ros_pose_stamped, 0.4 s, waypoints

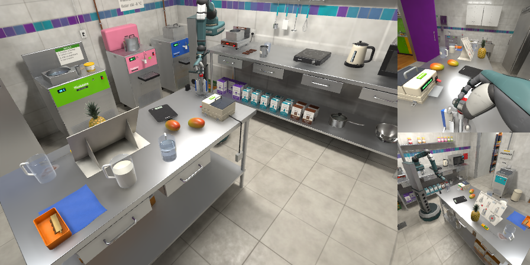R 215 -576 1095, 53 -28 -80, -45 -89 2, 0, tips 25 38 121, 20 57 122, 7 44 66. Base. Camera 1020 -2220 1823, -38 72 -59, 90 43 -5
pose: {position: {x: 0.2147, y: -0.5759, z: 1.0951}, orientation: {x: 0.924, y: -0.215, z: 0.305, w: 0.080}}
gripper: {position: 0.0000}
thumb: {thumb_x: 0.0253, thumb_y: 0.0378, thumb_z: 0.1206}
index: {index_x: 0.0204, index_y: 0.0567, index_z: 0.1223}
middle: {middle_x: 0.0067, middle_y: 0.0439, middle_z: 0.0664}
base: {forward: 0.0000, left: 0.0000, turn_left: 0.000}

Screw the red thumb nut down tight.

pose: {position: {x: 0.2099, y: -0.5725, z: 1.0879}, orientation: {x: 0.926, y: -0.217, z: 0.300, w: 0.073}}
gripper: {position: 0.0550}
thumb: {thumb_x: 0.0161, thumb_y: 0.0050, thumb_z: 0.1246}
index: {index_x: 0.0124, index_y: 0.1067, index_z: 0.1212}
middle: {middle_x: 0.0057, middle_y: 0.0431, middle_z: 0.0734}
base: {forward: -0.0003, left: 0.0000, turn_left: -0.001}
